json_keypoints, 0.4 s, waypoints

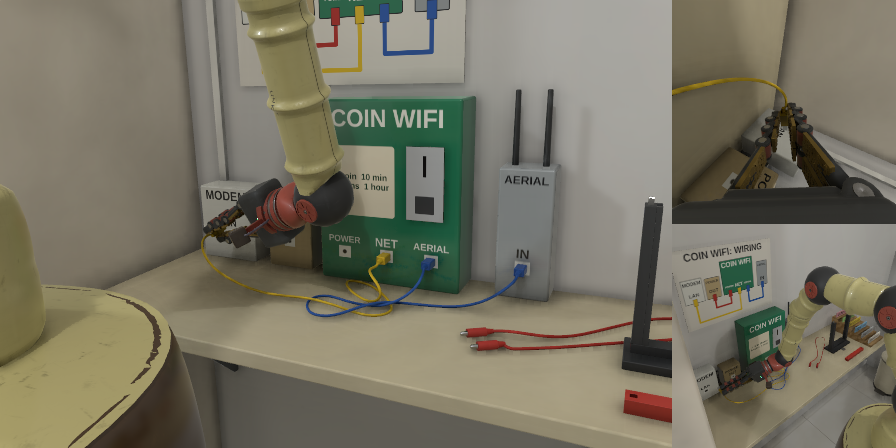R 668 99 86, 48 81 -34, -13 44 89, 12. Camera -227 -362 350, 93 27 -25, 27 -96 -3
{"arm": {"points": [610.6, 1.8, 126.7, 670.3, 91.9, 72.1, 666.2, 106.1, 100.7]}}

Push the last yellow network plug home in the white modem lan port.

{"arm": {"points": [612.1, -17.4, 78.0, 673.2, 83.4, 53.2, 673.8, 85.9, 73.0]}}
